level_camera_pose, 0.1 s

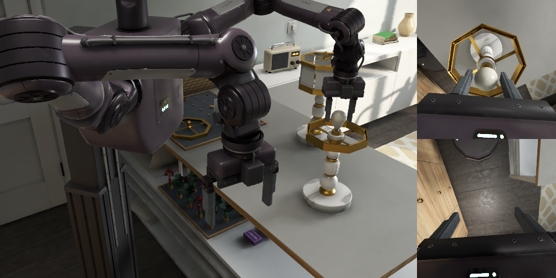R 53 473 606, 0 100 0, 88 0 47, 110. L 389 550 1142, 0 100 0, 100 0 -3, 54. Base. Camera 1594, 0 48 88, 100 1 0
R513618402500600500588500547110 L597638536500600500600500497054 B500500500

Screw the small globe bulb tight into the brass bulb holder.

L597638535500600500593500538054
